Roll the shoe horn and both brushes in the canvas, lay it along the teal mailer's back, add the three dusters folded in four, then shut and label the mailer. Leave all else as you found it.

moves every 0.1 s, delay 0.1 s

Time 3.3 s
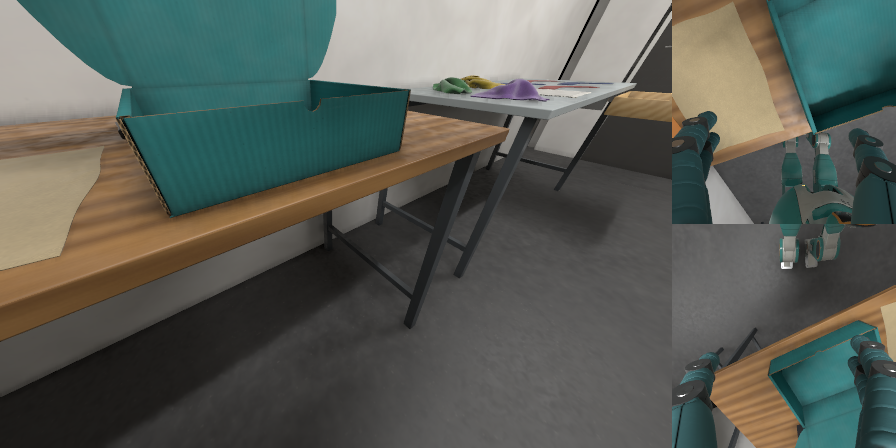C536 R520462296500600500402500478126t500425646i512574647m488574647e588429305 L439476305500600502598499522126t500575645i512426647m488426647e381442264 E487536

R500479500e500481496 L500479499e503479496
R500480499e501482495 L500481500e504480495
R500479499e501481494 L500479500e504479495
R500481500e501482494 L501481499501500501500e504481495
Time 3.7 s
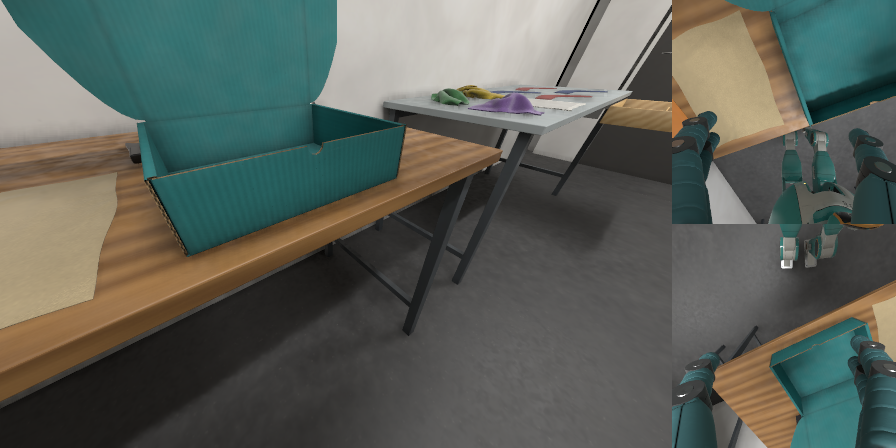C535 R519455298500600501403500478126t500425646i512574647m488574647e588423305 L439469306500600502597499523126t500575645i512426647m488426647e383435262 E487536

R500482500e501483493 L500482499e504482494
R500481499e501482491 L500480500e505480492
R500481500e501483490 L500481500e507480491
R500483501e501484488 L500484501499500499500e508480489
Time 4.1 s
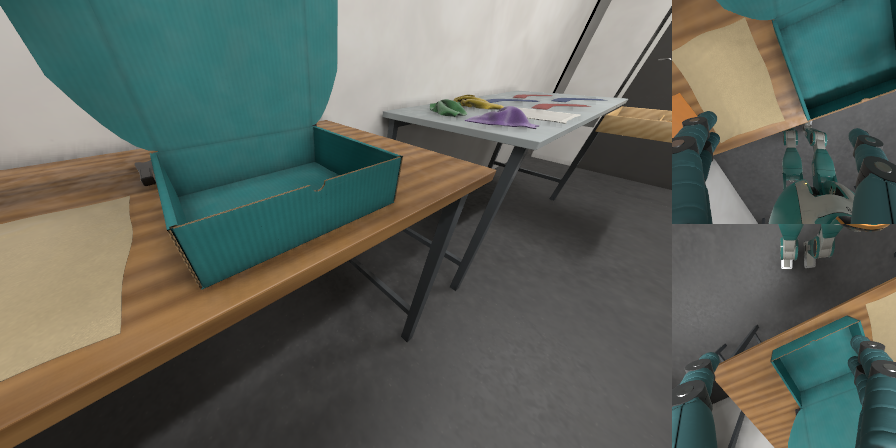C535 R523462293500600501402500479126t500425646i512574647m488574647e592431297 L443476303499600503598500522126t500575645i512426647m488426647e388442256 E487536

R499489502499500500500e501488487 L500491501e509483488
R499497503e499497493 L500499502499500500500e507493493
R499503503498500500500e498506500 L499504502498500500500e504502500
L499506502
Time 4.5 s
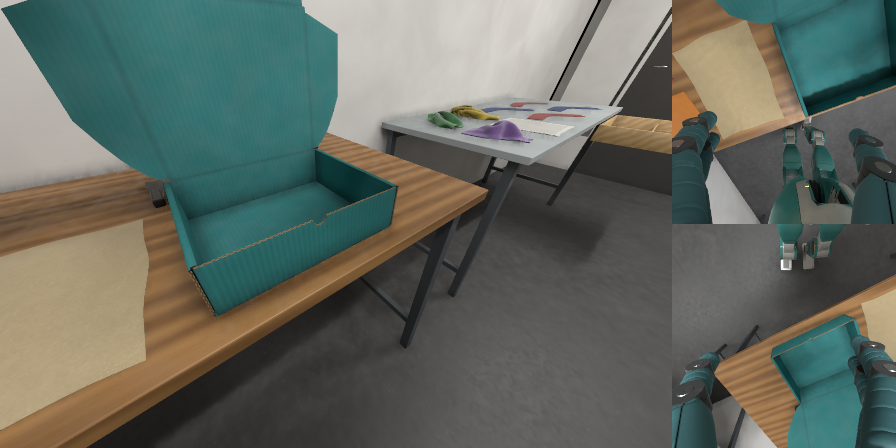C536 R521473294500600498402500479126t500425646i512574647m488574647e589441293 L441487303500600500598500521126t500575645i512426647m488426647e389451254 E487536

hold
hold
R501497498501500500500
E502497
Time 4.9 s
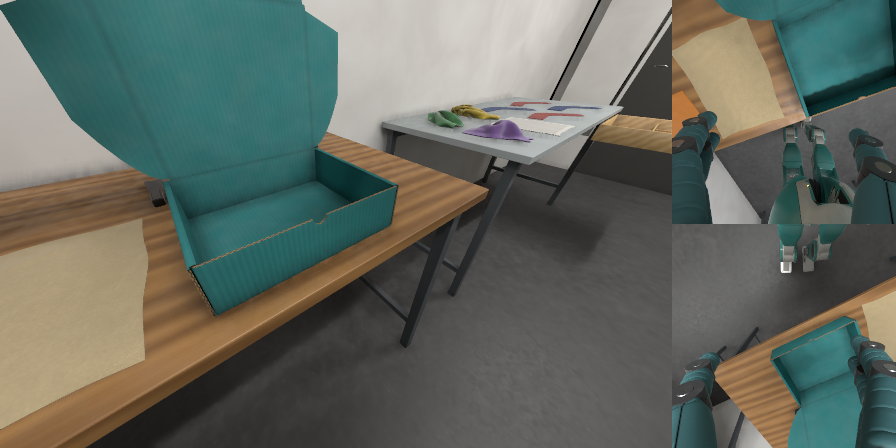C536 R523472294500600499403500477126t500425646i512574647m488574647e592441295 L443486302500600500597500523126t500575645i512426647m488426647e393450252 E487536

E513479
E529451
E543428
R500499499 E545424
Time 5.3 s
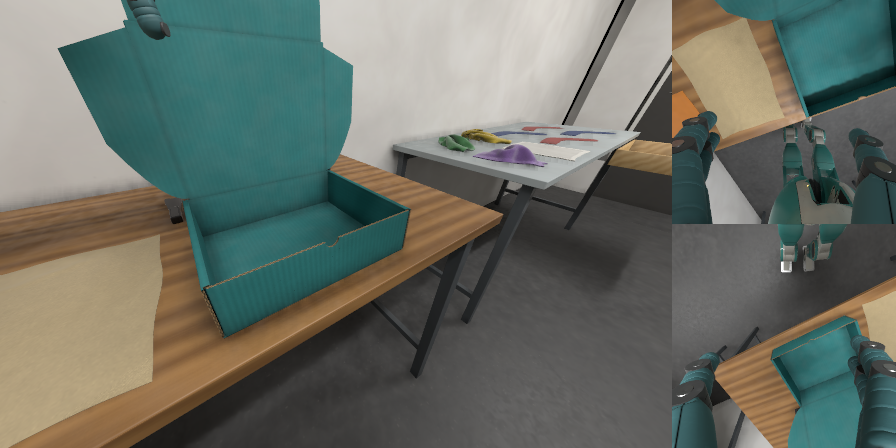C531 R525473291500600499401500484126t500425646i512574647m488574647e593442287 L445487304500600500599500516126t500575645i512426647m488426647e392451257 E493526

E534443
hold
hold
hold
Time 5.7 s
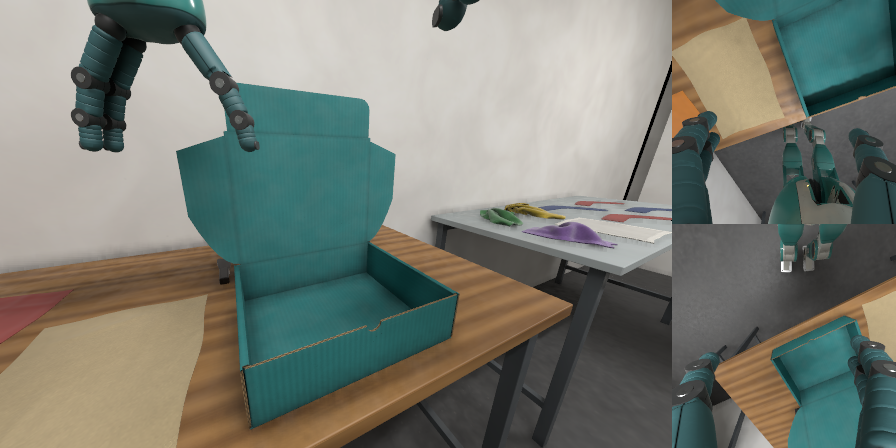C516 R536479287500600499400500498126t500425646i512574647m488574647e603449273 L459494312500600500600500502126t500575645i512426647m488426647e399458273 E500515

hold
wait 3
E488500
E462500
E429500
